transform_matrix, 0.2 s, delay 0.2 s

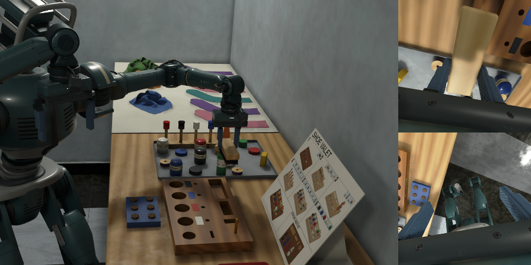R 397 -116 398, 0 0 -100, -10 -100 0, 110. L 376 519 165, 0 1 -100, -61 -79 0, 43. Base. Camera 1328 -725 859, -61 70 -39, 74 67 5
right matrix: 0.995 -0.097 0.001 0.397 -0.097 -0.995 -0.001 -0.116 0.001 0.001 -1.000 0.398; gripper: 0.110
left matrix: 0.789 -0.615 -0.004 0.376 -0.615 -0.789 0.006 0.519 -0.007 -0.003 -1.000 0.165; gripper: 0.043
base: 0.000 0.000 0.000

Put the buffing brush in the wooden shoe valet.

right matrix: 0.995 -0.097 0.001 0.397 -0.097 -0.995 0.000 -0.116 0.001 0.000 -1.000 0.398
left matrix: 0.783 -0.622 -0.003 0.392 -0.622 -0.783 -0.002 0.461 -0.001 0.004 -1.000 0.105; gripper: 0.033
